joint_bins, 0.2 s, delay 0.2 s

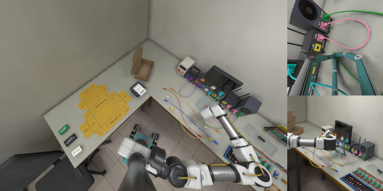R joints 107 71 -109 107 -142 76 93, 650 -514 19, 54 -55 -64, -45 46 -77, 4, tips 0 -5 197, 10 3 199, -10 4 199. Torso joints 232. Base. Camera 163 14 929, 34 16 -93, 42 -91 -1

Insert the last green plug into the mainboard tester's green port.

131 129 131 129 132 131 122 0 128 126 129 131 129 129 125 130 130 128 128 128 128
